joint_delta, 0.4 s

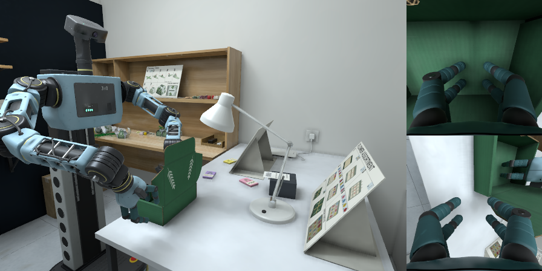R joints 59 37 -64 58 101 -75 -81, 568 -190 853, -1 58 -82, -2 81 58, 45, tips 19 -30 131, 19 30 131, -19 30 131, -19 -30 131. L joints 61 12 -85 66 64 -78 -35, 499 40 763, 0 0 -100, 0 100 0, 30, tips 19 23 131, 19 -23 131, -19 -23 131, -19 23 131. Torso joints 702. Base. Camera 1018 -640 1212, -48 85 -21, 87 49 1

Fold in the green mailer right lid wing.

R478552478627499543571499t500500500i500500500m500500500r500500500 L491492496477496515492507t500501501i500494502m500493502r500502501 B500500500
